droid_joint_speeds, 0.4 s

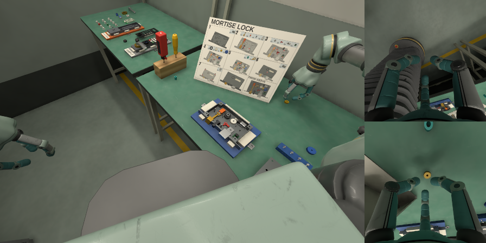R joints 95 76 -109 61 -109 94 -22, 411 -668 48, 0 1 -100, -92 38 1, 26, tips 0 -21 147, 18 11 146, -18 10 146. L joints 104 71 -92 130 -119 118 39, 353 329 171, 0 0 -100, 94 33 0, 41, tips 0 21 147, 18 -11 147, -37 -22 146. Torso joints 314. Base. Camera 93 -22 538, 54 -17 -82, -29 -96 0

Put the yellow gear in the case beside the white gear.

[-0.03, 0.00, 0.01, 0.00, 0.02, -0.04, 0.01, 0.81, 0.000, 0.000, 0.000, 0.000, 0.000, 0.000, 0.000, 0.000, 0.000, 0.00, 0.00, 0.00, 0.00, 0.00, 0.00, 0.00, 0.71, 0.000, 0.000, 0.000, 0.000, 0.000, 0.000, 0.000, 0.000, 0.000, 0.000, 0.000, 0.000, 0.000]
